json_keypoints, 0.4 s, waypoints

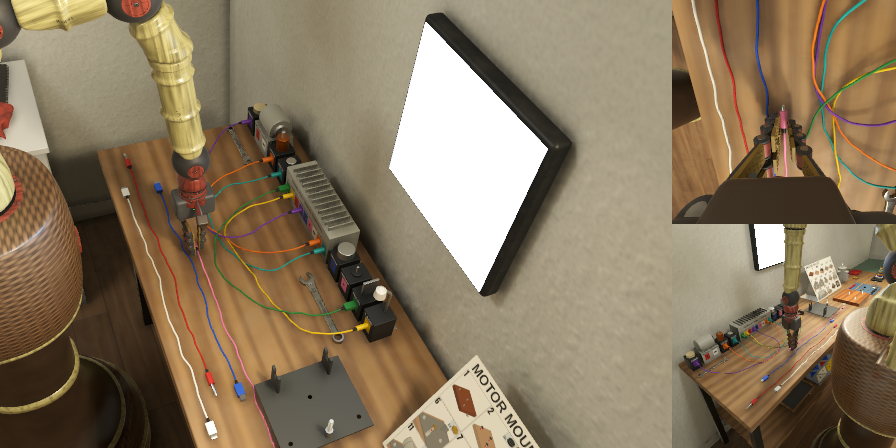R 463 -14 35, 0 0 -100, 100 0 0, 11. Base. Camera 199 -1050 1290, 37 57 -73, 90 -42 12
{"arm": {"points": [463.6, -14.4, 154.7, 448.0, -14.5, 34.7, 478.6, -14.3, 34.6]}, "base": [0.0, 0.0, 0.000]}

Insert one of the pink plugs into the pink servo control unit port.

{"arm": {"points": [459.1, 132.1, 194.2, 448.9, 132.1, 74.2, 468.9, 132.2, 74.2]}, "base": [-0.2, 0.0, 0.000]}
